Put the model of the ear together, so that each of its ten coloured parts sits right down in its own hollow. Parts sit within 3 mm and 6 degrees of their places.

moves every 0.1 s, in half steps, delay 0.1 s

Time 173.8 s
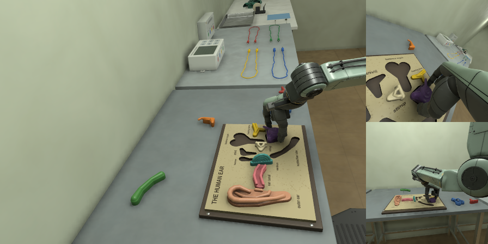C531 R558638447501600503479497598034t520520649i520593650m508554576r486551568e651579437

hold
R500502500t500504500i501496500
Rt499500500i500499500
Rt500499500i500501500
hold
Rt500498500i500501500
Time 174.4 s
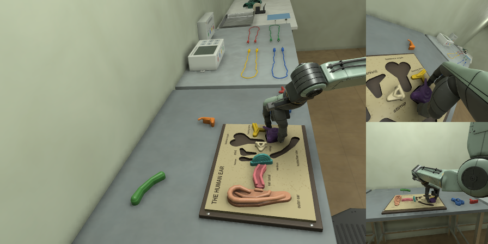C531 R558638447501600503479498598035t519519648i520595650m508554576r486551568e651579437

Rt500497500
Rt500494500i500503500
Rt500494500
Rt500494500
hold
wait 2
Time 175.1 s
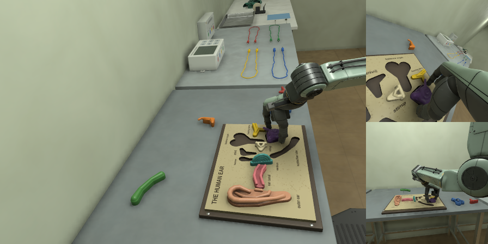C531 R558638447501600503479498598042t520514648i520598650m508554576r486551568e651579437

R499498498
R499494498
R500482500t500500501m500499503r500499503
R499466502t500502500m500500507r500499506
R492454508500502500500t500502500m500500507r501499506
R482448516500506500500m500500507r501499506
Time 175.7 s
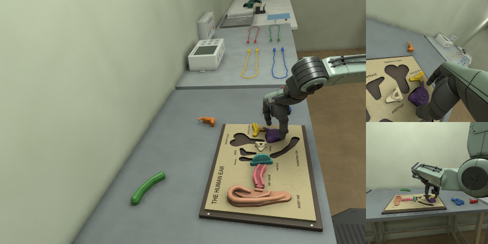C531 R557633447501600503479497598042t519514649i520598650m508553581r486550572e651579437

R463444529500514500500m500499506r500499505
R443444547500520500500m500499505r500499505
R429446559500524500500t500504500i500497500m500500503r500499503
R423446565502528499500t500507500i500493500
R420444568502530499500t500510500i500490500
